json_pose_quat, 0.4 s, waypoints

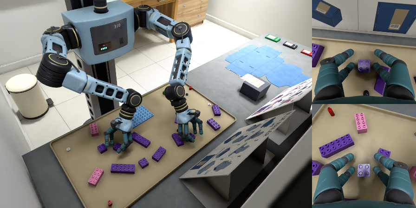R 500 -241 41, 23 -58 -78, -94 -35 -1, 45, tips 19 -31 131, 19 30 131, -19 30 131, -19 -31 131. L 670 66 42, 63 6 -78, 9 -100 0, 45, tips 19 31 131, 19 -31 131, -19 -31 131, -19 31 131. Base. Camera 987 -468 805, -53 48 -70, 64 77 4
{"right": {"position": [0.500, -0.241, 0.041], "rotation": [0.186, 0.776, -0.537, 0.274], "gripper": 0.045, "thumb": [0.019, -0.031, 0.131], "index": [0.019, 0.030, 0.131], "middle": [-0.019, 0.030, 0.131], "ring": [-0.019, -0.031, 0.131]}, "left": {"position": [0.670, 0.066, 0.042], "rotation": [0.016, -0.941, -0.043, -0.334], "gripper": 0.045, "thumb": [0.019, 0.031, 0.131], "index": [0.019, -0.031, 0.131], "middle": [-0.019, -0.031, 0.131], "ring": [-0.019, 0.031, 0.131]}, "base": [0.000, 0.000, 0.000]}

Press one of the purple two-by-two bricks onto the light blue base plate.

{"right": {"position": [0.499, -0.241, 0.039], "gripper": 0.024, "thumb": [0.019, -0.019, 0.131], "index": [0.019, 0.018, 0.131], "middle": [-0.019, 0.018, 0.131], "ring": [-0.019, -0.019, 0.131]}, "left": {"position": [0.669, 0.067, 0.041], "rotation": [0.017, -0.942, -0.043, -0.334], "thumb": [0.019, 0.030, 0.131], "index": [0.019, -0.031, 0.132], "middle": [-0.019, -0.031, 0.132], "ring": [-0.019, 0.031, 0.132]}}
